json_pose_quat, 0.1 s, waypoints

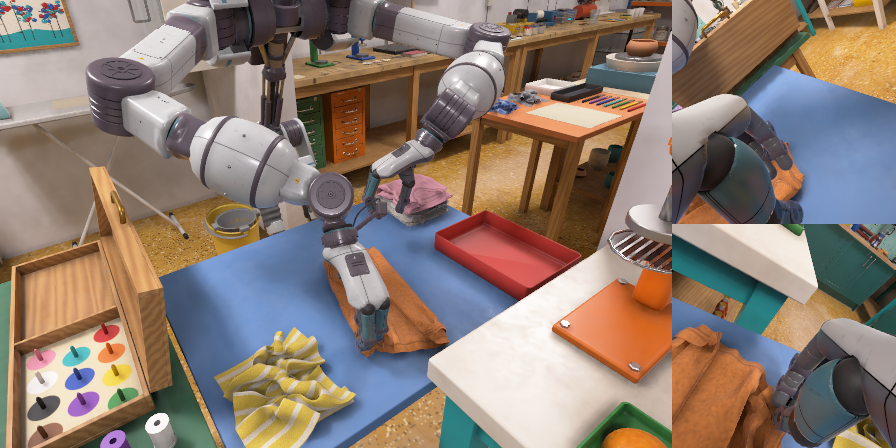R 870 -297 29, 3 -3 -100, 96 -26 4, 0, tips 20 50 152, 30 68 154, 6 68 154. L 638 -55 107, -1 -7 -100, 31 95 -7, 37, tips 21 -29 153, 30 -87 155, 6 -87 155. Base. Camera 1302 -621 585, -73 46 -51, 55 83 -5
{"right": {"position": [0.870, -0.297, 0.029], "rotation": [0.020, 0.795, 0.606, 0.002], "gripper": 0.000, "thumb": [0.020, 0.050, 0.152], "index": [0.030, 0.068, 0.154], "middle": [0.006, 0.068, 0.154]}, "left": {"position": [0.638, -0.055, 0.107], "rotation": [0.002, 0.157, 0.987, -0.033], "gripper": 0.037, "thumb": [0.021, -0.029, 0.153], "index": [0.030, -0.087, 0.155], "middle": [0.006, -0.087, 0.155]}, "base": [0.000, 0.000, 0.000]}

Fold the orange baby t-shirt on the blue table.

{"right": {"position": [0.876, -0.299, 0.029], "gripper": 0.013, "thumb": [0.022, 0.040, 0.153], "index": [0.030, 0.076, 0.155], "middle": [0.006, 0.076, 0.155]}, "left": {"position": [0.639, -0.056, 0.107], "rotation": [0.002, 0.155, 0.987, -0.034], "thumb": [0.021, -0.030, 0.153]}, "base": [-0.001, 0.000, 0.000]}
